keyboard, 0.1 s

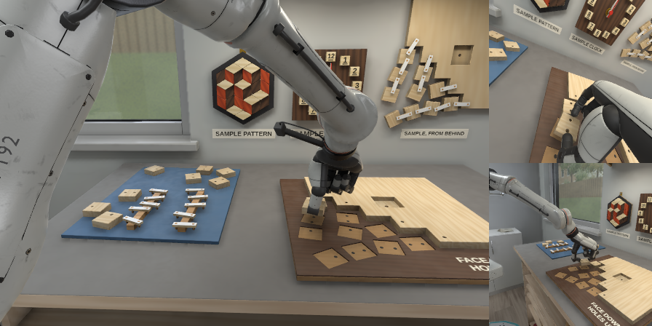R 170 337 664, -13 99 7, 38 -1 93, 25, tips 23 34 155, 24 98 157, 9 64 90, -14 60 80, -31 59 73. Base. Camera 389, 0 32 95, 100 1 0

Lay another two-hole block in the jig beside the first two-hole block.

> x15
